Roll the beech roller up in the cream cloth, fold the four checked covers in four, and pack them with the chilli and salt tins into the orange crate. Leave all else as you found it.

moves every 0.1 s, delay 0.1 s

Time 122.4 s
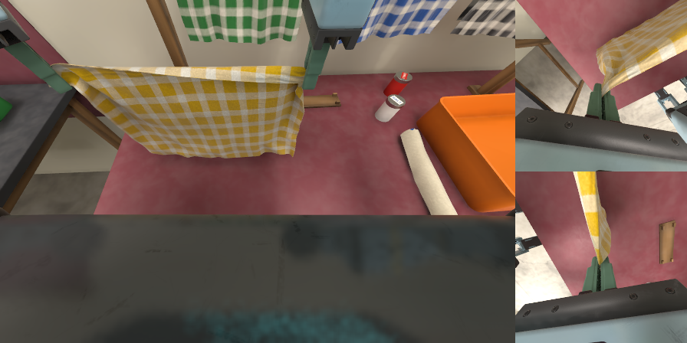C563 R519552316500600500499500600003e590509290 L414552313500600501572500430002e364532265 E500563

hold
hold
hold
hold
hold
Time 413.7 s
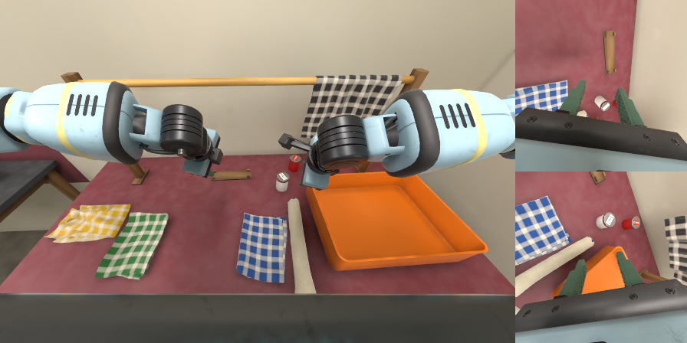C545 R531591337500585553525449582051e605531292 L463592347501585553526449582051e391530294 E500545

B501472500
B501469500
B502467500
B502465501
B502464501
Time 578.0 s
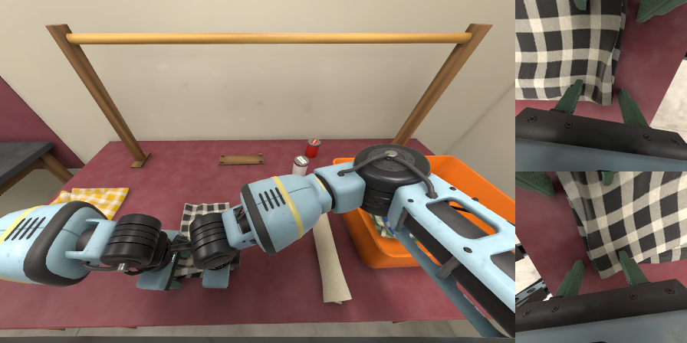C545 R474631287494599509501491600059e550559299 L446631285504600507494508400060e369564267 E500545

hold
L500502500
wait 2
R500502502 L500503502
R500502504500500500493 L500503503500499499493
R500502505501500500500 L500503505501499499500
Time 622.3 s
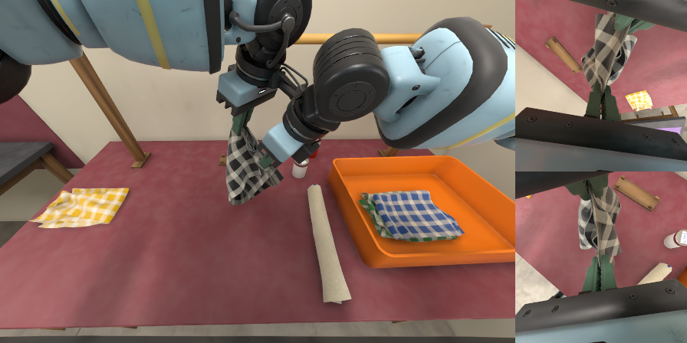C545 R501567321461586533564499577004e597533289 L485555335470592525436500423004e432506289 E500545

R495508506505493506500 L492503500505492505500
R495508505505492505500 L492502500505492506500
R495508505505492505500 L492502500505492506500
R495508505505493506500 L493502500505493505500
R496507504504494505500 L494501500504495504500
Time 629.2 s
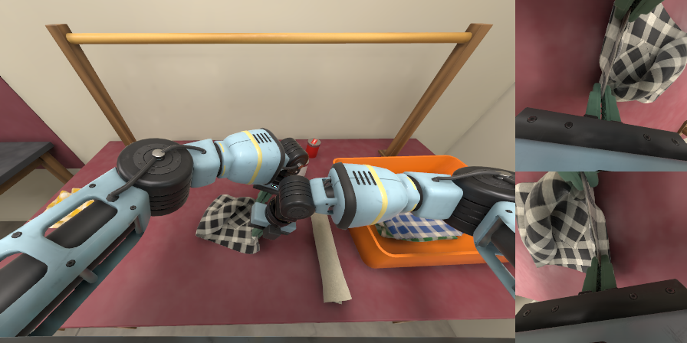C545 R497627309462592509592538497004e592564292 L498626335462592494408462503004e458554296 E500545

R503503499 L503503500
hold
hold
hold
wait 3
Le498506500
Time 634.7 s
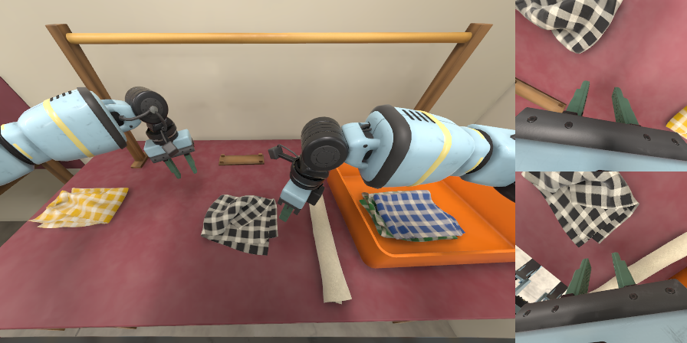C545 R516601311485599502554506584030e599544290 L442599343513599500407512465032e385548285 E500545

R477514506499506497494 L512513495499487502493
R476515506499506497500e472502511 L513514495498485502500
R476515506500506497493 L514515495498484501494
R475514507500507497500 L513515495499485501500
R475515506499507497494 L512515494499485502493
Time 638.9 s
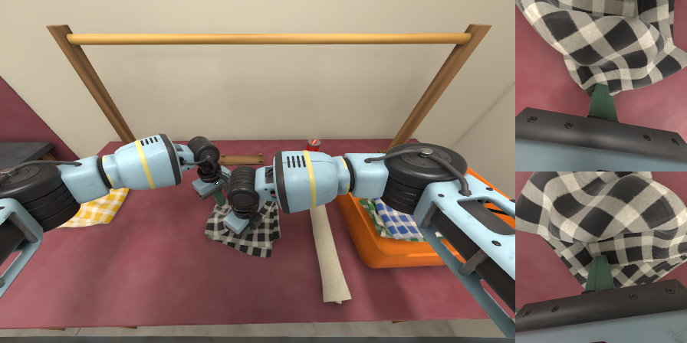C545 R489631312497600503560500580000e564558299 L463630337508599491428500431000e402563292 E500545

R508502495499493499500
R509502495500493500500
R510502495500493500500
R509502495500493499500
R509502495500493499500
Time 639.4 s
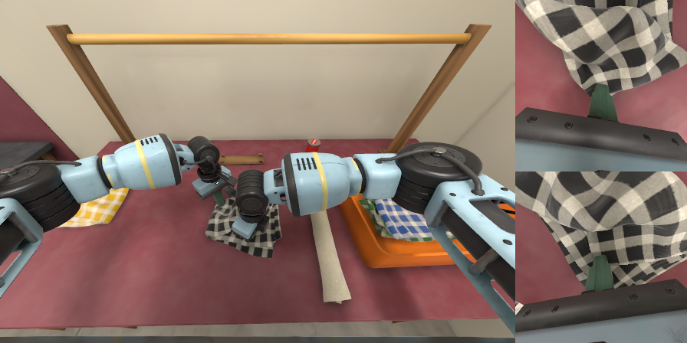C545 R493631309497600502548499588000e569557299 L464630337508599491428500431000e402563292 E500545

R509502496499493500500
R510502496499493500500
R510502496500493499500
R510502497500493499500
R510502497500493500500
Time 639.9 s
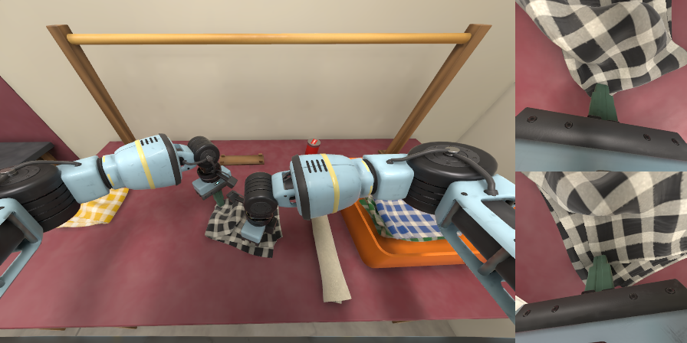C545 R498631307497600502536499593000e573556298 L464630337508599491428500431000e402563293 E500545

R510502497500493500500
R508502498499495499500
R506502499499497499500
hold
R502502500500499500500
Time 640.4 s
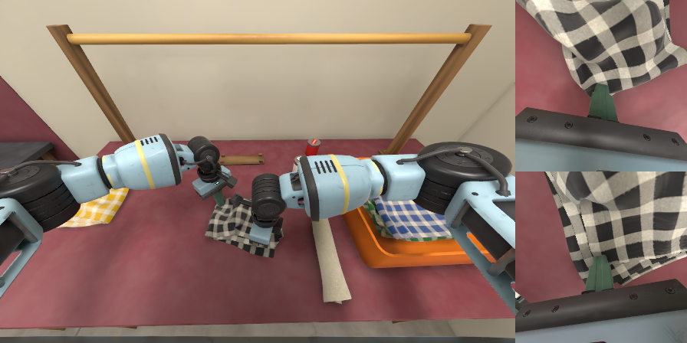C545 R501631306497600502528499596000e576556298 L464630337508599491428500431000e402563292 E500545

hold
hold
R503502499
R505502499500499499500
R506502499
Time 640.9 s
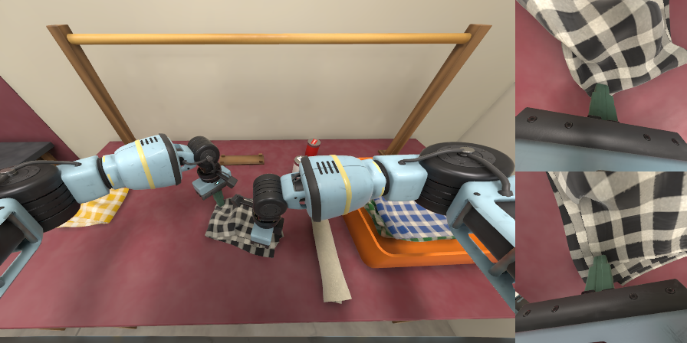C545 R502631306497600502527499596000e577556298 L464630337508599491428500431000e402563292 E500545

R507502498499499499500
R508502498499498499500
R508502498500498500500
R508502498500498500500e506497499
R508503497
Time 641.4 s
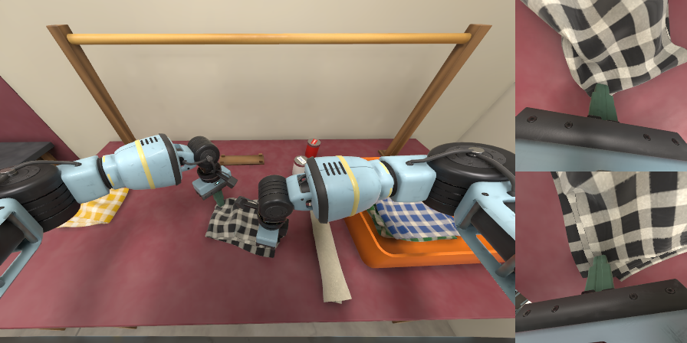C545 R504631305497600502524499597000e580556297 L464630337508599491428500431000e402563292 E500545

R508503497500499499500
R508503498499498499500
R507503498
R505503499
R503503499500500500500
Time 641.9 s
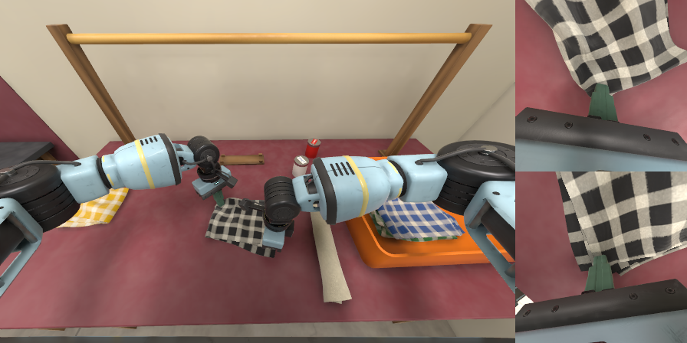C545 R508631304497600501521499598000e583554296 L464630337508599491428500431000e402563292 E500545

hold
R502503500
hold
R502502500 L499502500
R502497500 L499497500
R501491500 L499491500
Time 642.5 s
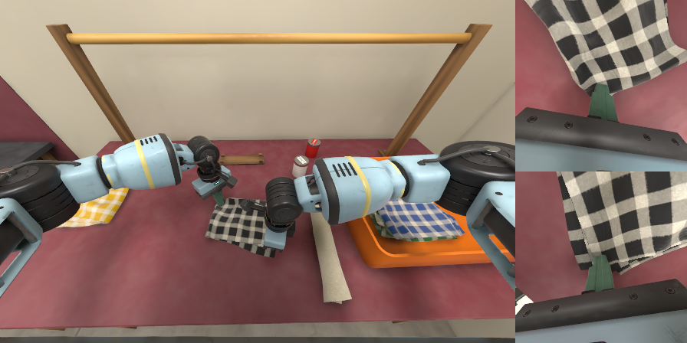C545 R508630304497600502521499598000e584554296 L463630337508599491428500431000e402563292 E500545

R500485500500501500500 L499486501
R499482500500503500510 L499484501500501500510
R498483501500508499508 L499486502500504500508
R495486501500513499510 L499490503500507500510
R492488501500515500500e492492502 L498493503500508501500
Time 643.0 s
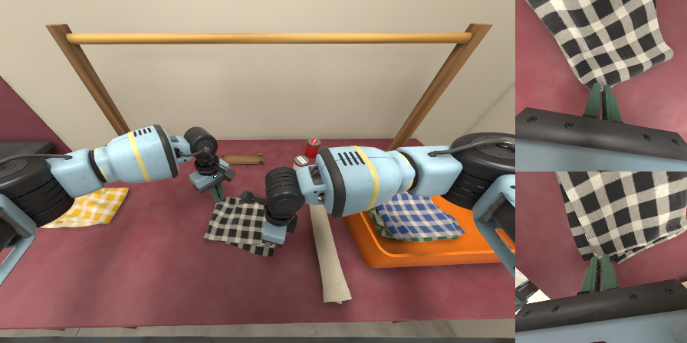C545 R507622304498600502532499595008e583550296 L463622338508599490424500435010e401559293 E500545

R489488501500516500506 L497493503500508501504
R486489502500516500500 L497493503501508500500
R484491502499516500504 L498495503501509500504
R482491502500516500500 L498495504500509500500
R481492502500516500504 L498496504500508500504
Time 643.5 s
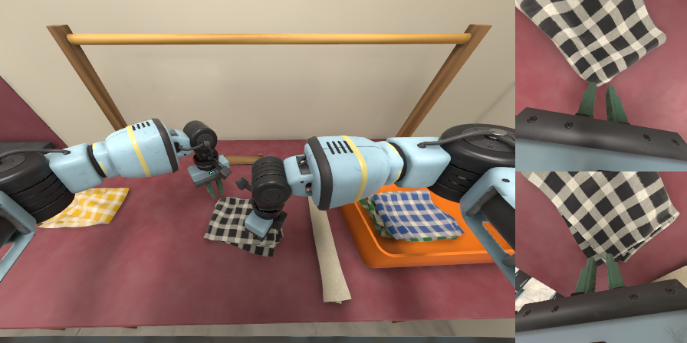C545 R500616305498600502559499581018e576548298 L462619339505599490415499448018e402557293 E500545

R480494502500516500500 L498497503500508500500
R480495502500515500504 L498497502500508500504
R481497502500515500500e480496502 L499497501501508500500
R482499503500516500505 L500497501501509500505
R481500503501516499500 L500498501501510500500
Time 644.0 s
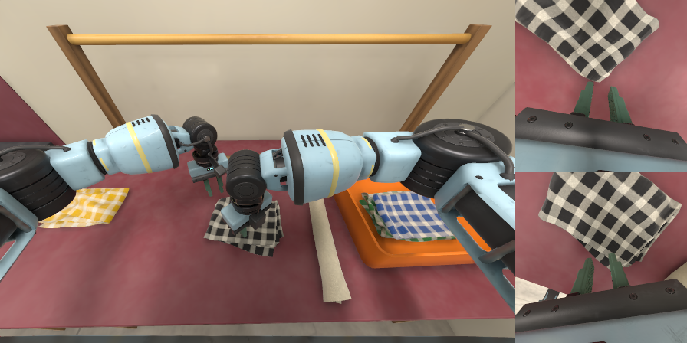C545 R490614306499600503578499563031e568547299 L461618341504599490408500460031e403557294 E500545

R481500503501515499505 L500499500501510499505
R481500503501515499500 L500498500501510498500
R481500503501516499505 L500498500501511498505
R480501503501516499500 L500498499501511499500
R479501503501515500505 L500498499501510499505
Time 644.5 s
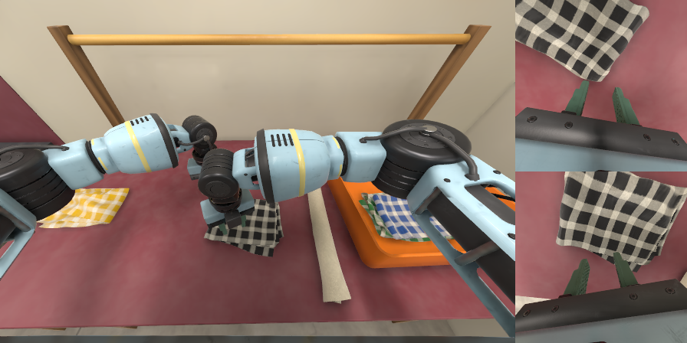C545 R479614308502600504594496534041e553548300 L461617341504600491402502481041e402556294 E500545

R478501503501515500500 L500499499502510499500
R478501504501516499505e474499497 L500499499502511499505
R477502504501516499500e473499495 L500499499501511499500e497497500
R477502505501515499505 L500499498501510498505
R476501505501515500500 L501498498501510498500
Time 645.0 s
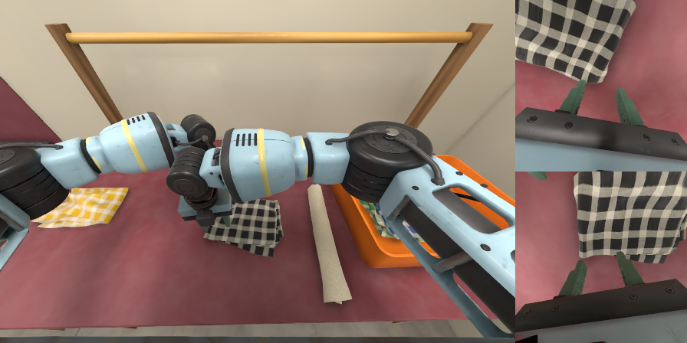C545 R468614309505600504600495508056e542548298 L461615340504600493400504499056e401555293 E500545

R477503504501515500500 L501501497501510499500
R485502502501509500500e484508495 L501500498501506499500
Re496513498
R499500500e501515499 L500500500
R496500501501502500503e497513498 L500500500500502500503
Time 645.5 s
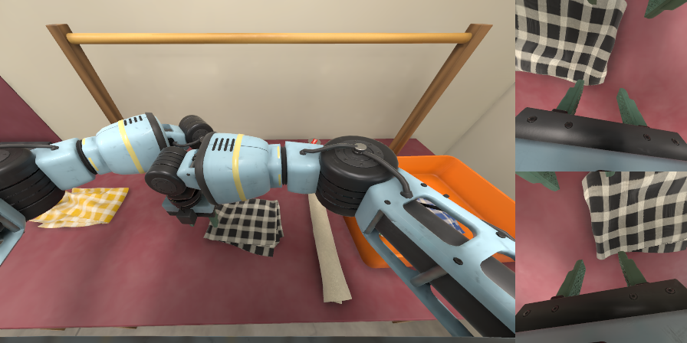C545 R460615311506600504599495491056e532554295 L461615339506600494401506510056e400555293 E500545

R492502502501505500500e491510496 L500501499500504500500
R493501501500505500500e492505497
Re496500499
hold
hold
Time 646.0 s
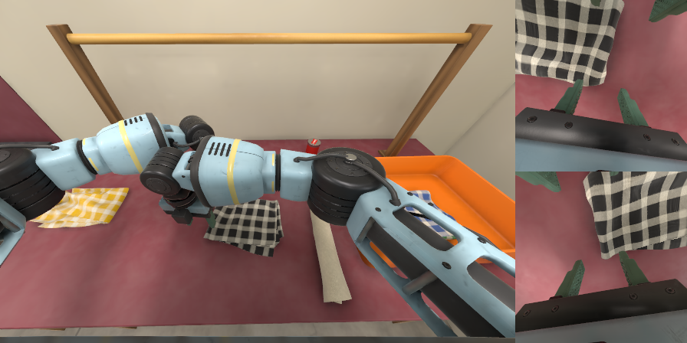C545 R458616311507600504599494485059e530556294 L461615339506600494401506514059e400555293 E500545

hold
R499500500
hold
R500500500
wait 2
R504507499500499500500 L503506499
R508515498500499499500 L506514498500499499500
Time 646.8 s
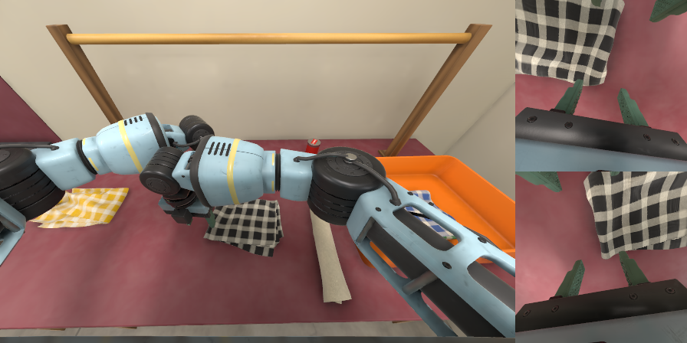C545 R458616311506600504599494486059e530556294 L461616339506600494401506513059e400555293 E500545

R511522498500498499500 L509521497500498499500
R511524498500497499500 L509523498500498499500
R507522499 L506522498500498500500
R503518500 L502518500
R500513500 L501513499
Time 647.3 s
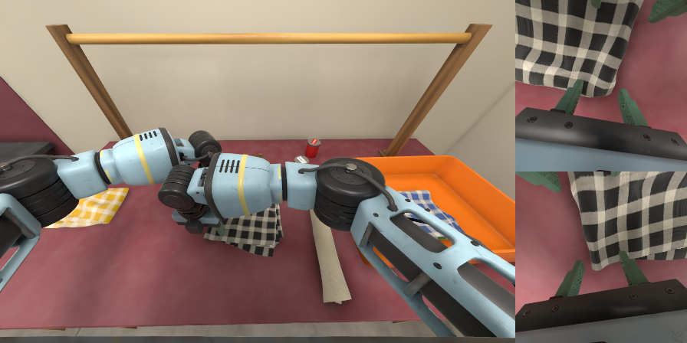C545 R462628310508600505599493489059e533563294 L465627338506600494401507510059e403561293 E500545

R500510500 L500509500
R500507500 L500507500
R500505500 L500506500
R500503500
L500502500
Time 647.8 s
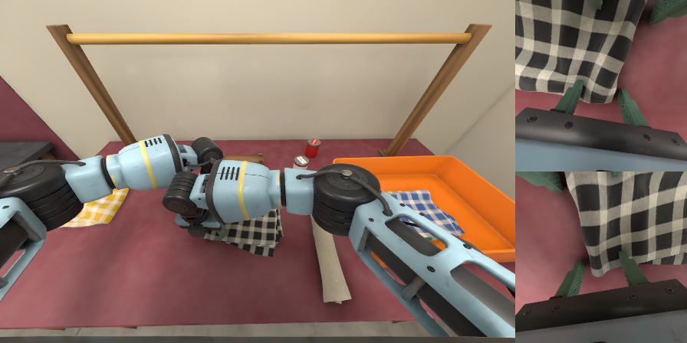C545 R462631310508600505599493489059e533565294 L465631338506600494401507510059e403563293 E500545

R500503500
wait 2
R502503500 L501502500
R504503500500500500493 L503502500499500499493
R505503499500500499500 L505502499
R506503499500500498487 L506502499500500498486
R506503499 L507502499500500497500
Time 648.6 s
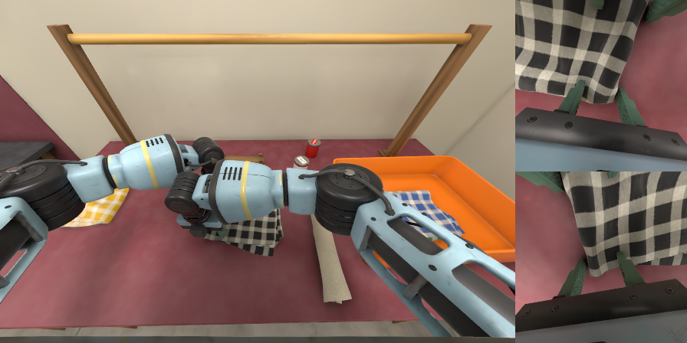C545 R463631310508600505599493489052e534565294 L466631338506600494401507510053e404563293 E500545

R505503500499500498493 L506502499499500497492
R506503500499500497500 L507502499499500497500
R506503500500500497493 L507502499499500497492
R507503500500500497500 L507502499500501496500
R506503500499500497492 L507502499500501496492
